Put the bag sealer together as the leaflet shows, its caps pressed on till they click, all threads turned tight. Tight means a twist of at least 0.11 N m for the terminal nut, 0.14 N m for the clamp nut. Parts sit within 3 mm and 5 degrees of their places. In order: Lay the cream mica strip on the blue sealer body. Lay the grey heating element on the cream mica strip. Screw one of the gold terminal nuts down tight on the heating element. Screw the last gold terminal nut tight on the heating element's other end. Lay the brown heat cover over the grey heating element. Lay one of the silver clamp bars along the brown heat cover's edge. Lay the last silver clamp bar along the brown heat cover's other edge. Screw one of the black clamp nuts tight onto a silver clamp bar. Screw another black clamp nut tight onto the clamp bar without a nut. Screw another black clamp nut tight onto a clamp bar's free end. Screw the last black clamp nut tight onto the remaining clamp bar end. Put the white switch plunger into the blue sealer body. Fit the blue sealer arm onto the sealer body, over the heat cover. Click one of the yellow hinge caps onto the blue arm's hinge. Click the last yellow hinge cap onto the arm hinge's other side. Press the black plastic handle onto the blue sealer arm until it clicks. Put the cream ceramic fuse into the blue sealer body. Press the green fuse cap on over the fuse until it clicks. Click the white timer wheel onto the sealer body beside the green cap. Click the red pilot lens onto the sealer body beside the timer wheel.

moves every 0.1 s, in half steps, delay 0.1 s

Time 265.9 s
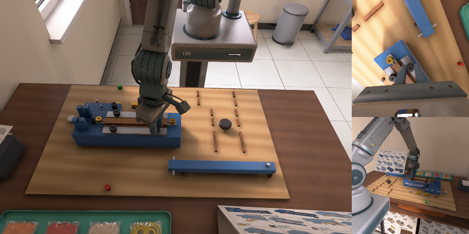C551 R488640349500600499452499412021e504524415

R500500500500580500500
R500500500500604500500
R500500500500612500500
R502500500500614500500
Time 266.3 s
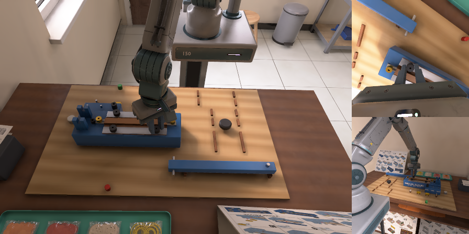C551 R488640349500600499408499461021e510524413

R502500500500614500500e543506486
R502500500500614500500
R500500500500612500500
R500500502500612500500
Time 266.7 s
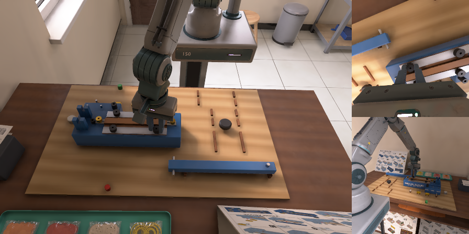C551 R488640349500600499409500542021e519525410

R500500502500614500500
R502500500500614500500
R502500500500614500500
R502500500500610500500
